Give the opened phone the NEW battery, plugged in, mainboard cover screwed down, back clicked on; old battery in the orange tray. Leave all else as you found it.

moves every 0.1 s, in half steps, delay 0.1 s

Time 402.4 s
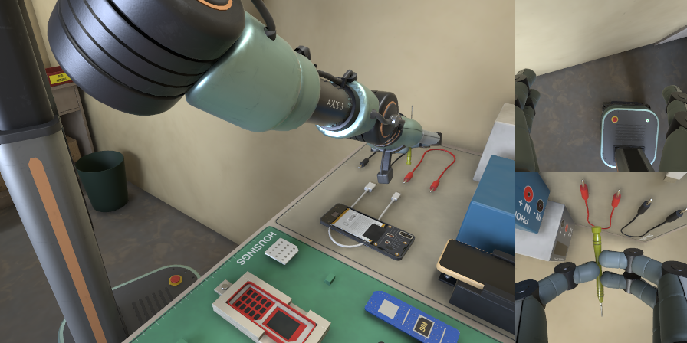C531 R571570394562546564422527557000t500490630i512506631m488507631e482508310 L474560526531593521555500416126t500575645i512426647m488426647e397545477

R491452504552510508500
R489458501543506508500t500517487m500485490
R490468499532504505500
R492482500516502502500t500518486i500485490m500485489
hold
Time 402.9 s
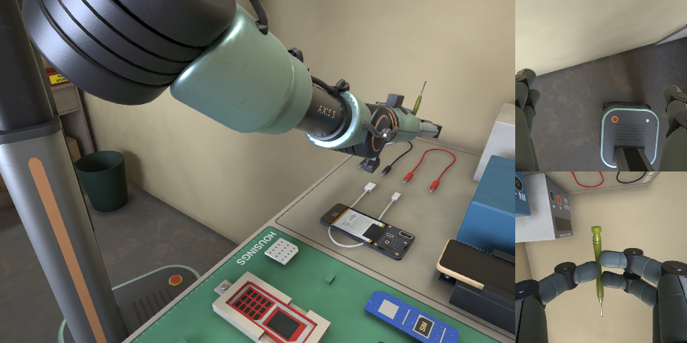C531 R570560396565523572426496568000t500490630i512506631m488506631e481505308 L474560526531593521555500416126t500575645i512426647m488426647e397545477

hold
Rt500519485i500484489m500484488
hold
R499498498507502504500
R498500491517506513500
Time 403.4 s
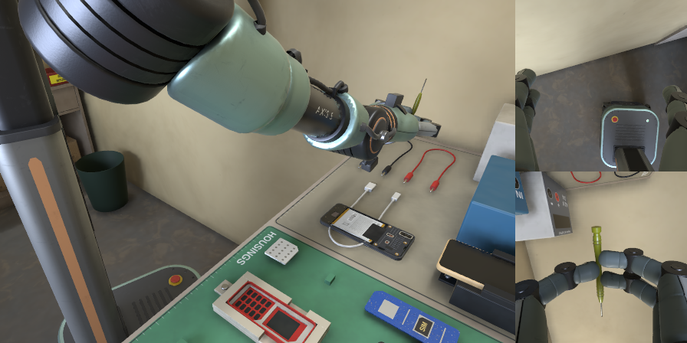C531 R570559396565522573427494568000t500490630i512506631m488507631e481505308 L474560526531593521555500416126t500575645i512426647m488426647e397545477

R498502483527510524500
R500504477538514535500
R501504475545514541500
R499506475547514542500
R499506475549514542500
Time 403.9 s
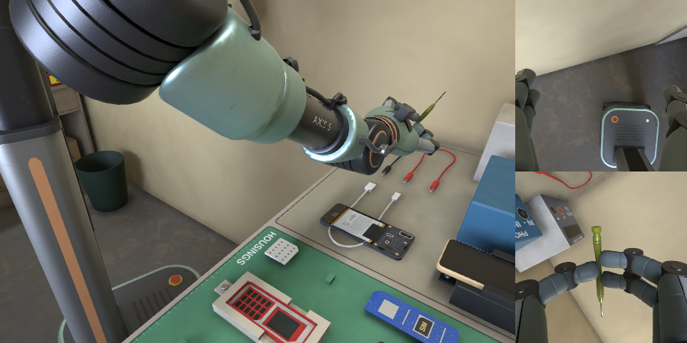C531 R570560391567518572441455567000t500490630i512506631m488507631e480505308 L474560526531593521555500416126t500575645i512426647m488426647e397545477

R496506476550514545500
R496506478549512542500
R496506478550512545500
R496506478550510545500
R493506479550508545500
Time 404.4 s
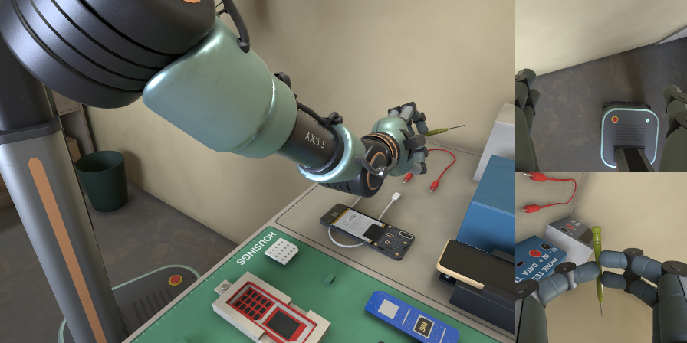C531 R570563384569513571474413542000t500490630i512506631m488506631e478506308 L474560526531593521555500416126t500575645i512426647m488426647e397545477

R492508477550508545500
R491508479549508542500
R491508479548508544500
R489506480550506545500
R487508480550504545500
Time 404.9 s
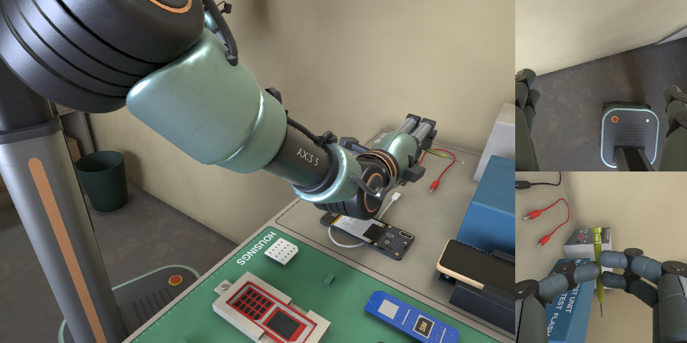C531 R569565379570510571514401500000t500490630i512506631m488506631e476507308 L474560526531593521555500416126t500575645i512426647m488426647e397545477

R487508480550504545500
R486506482548504544500
R486508482547502546500
R484508481547502546500
R484508481547500546500
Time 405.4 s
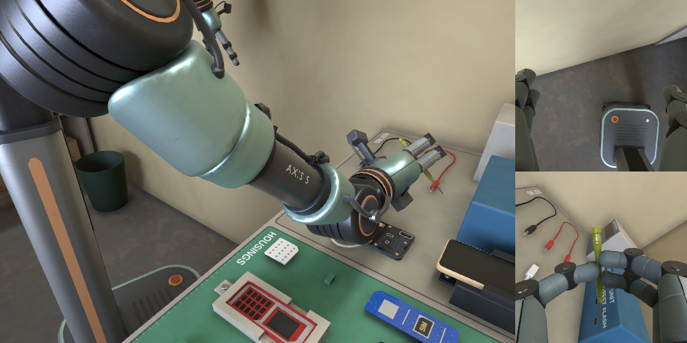C531 R566568374568506573550423460000t500490630i512506631m488506631e474508308 L474560526531593521555500416126t500575645i512426647m488426647e397545477

R482508481549500549500
R484508483547500548500
R481508485545500548500
R481508486545500548500
R484506489541500540500
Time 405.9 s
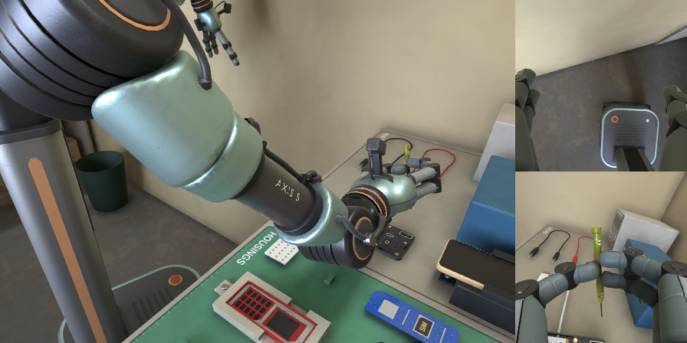C531 R562570369566505575573473437000t500490630i512506631m488506631e472509308 L474560526531593521555500416126t500575645i512426647m488426647e397545477

R488504492529498531500
R493502496518498519500
hold
R498498499
hold
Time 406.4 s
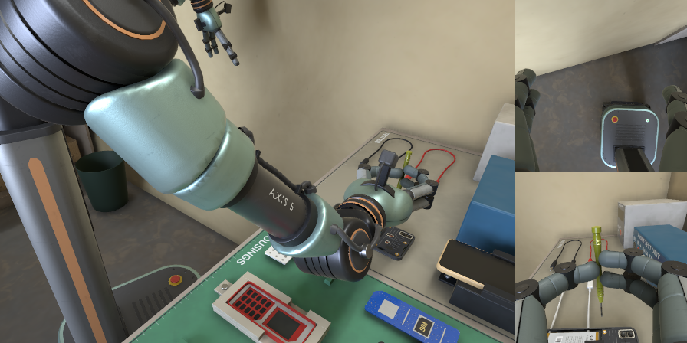C531 R560572367565503576576500435000t500490630i512506631m488507631e471510309 L474560526531593521555500416126t500575645i512426647m488426647e397545477

hold
R498506501501508498500
R498516499501516496500
R498528499501522496500
R498534499500520500500
R498528501500514500500
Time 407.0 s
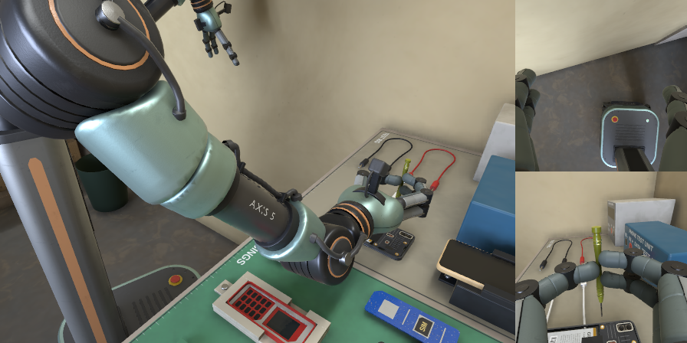C531 R560576367573502568568499427000t500490630i512506631m488507631e468514312 L474560526531593521555500416126t500575645i512426647m488426647e397545477

R498514501
R498504499
hold
hold
hold
R498500501
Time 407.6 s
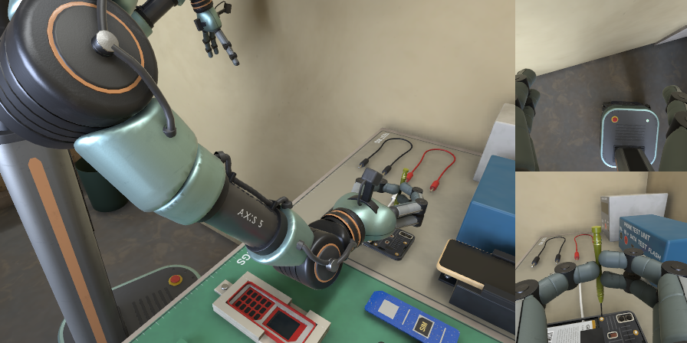C531 R560579367576502565565499424000t500490630i512506631m488507631e465518315 L474560526531593521555500416126t500575645i512426647m488426647e397545477

R498502501
R498504501
R498504501
R498504499
R498504499
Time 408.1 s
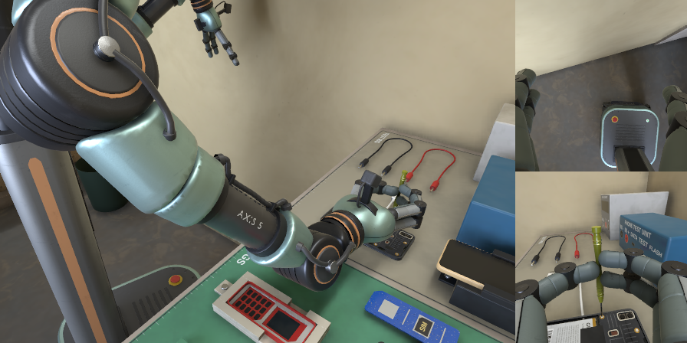C531 R560580367576502565565499424000t500490630i512506631m488507631e465519316 L474560526531593521555500416126t500575645i512426647m488426647e397545477

hold
hold
hold
R498502501500518500500
R496504501500538500500
R493504502500548500500
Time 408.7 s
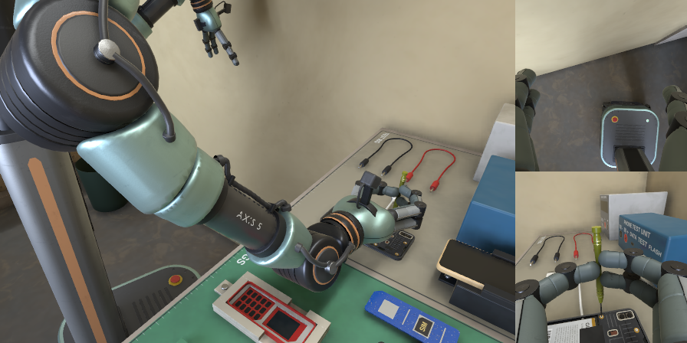C531 R560581367578501562562499422000t500490630i512506631m488506631e464520317 L474560526531593521555500416126t500575645i512426647m488426647e397545477

R494504500499546502500
R496504501499548502500
R496504501499548502500
R496504501499548502500
R496504501500548500500
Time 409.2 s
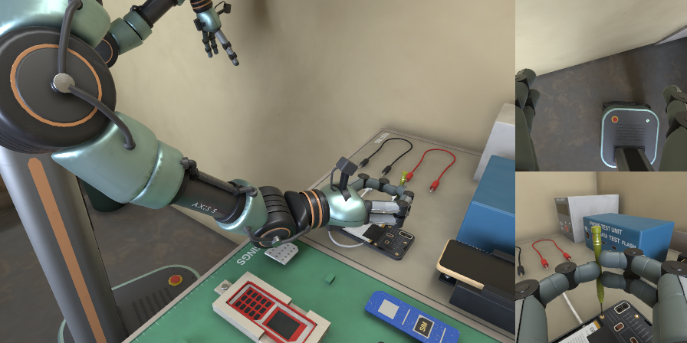C531 R560581367597501525525499403000t500490630i512506631m488506631e452526324 L474560526531593521555500416126t500575645i512426647m488426647e397545477

R496504501500546500500
R497504503501546502500
R498502501501548502500
R498502501499548502500
R498502501500548500500
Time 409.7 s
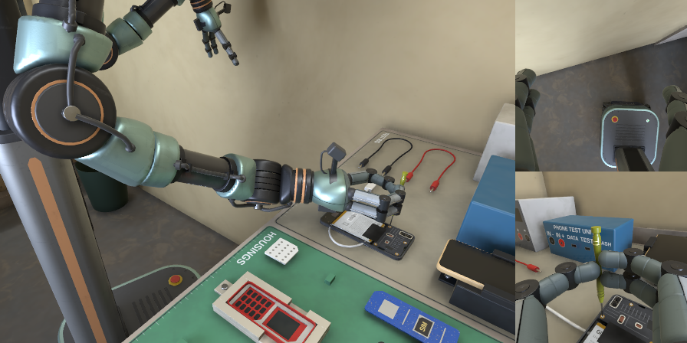C531 R560581366599501484484499401000t500490630i512506631m488506631e446536340 L474560526531593521555500416126t500575645i512426647m488426647e397545477

R497502503500548500500
R497502503501546502500
R498502501501546502500
R498502501500548500500
R498502501500546500500
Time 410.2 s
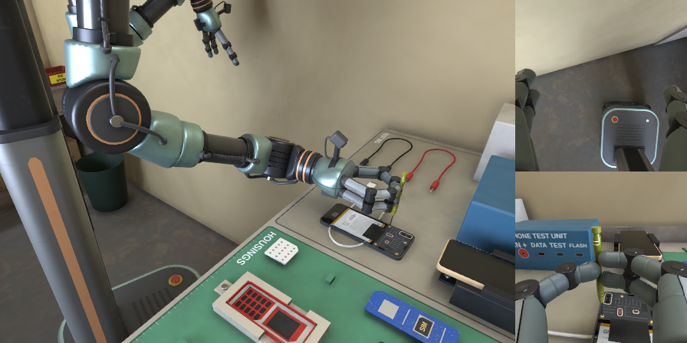C531 R559581366584502446446499416000t500490630i512506630m488506631e451543360 L474560526531593521555500416126t500575645i512426647m488426647e397545477

R499498502501528502500
R499496498501512502500
R497492497
R497488497501494498500
R499488496501462498500
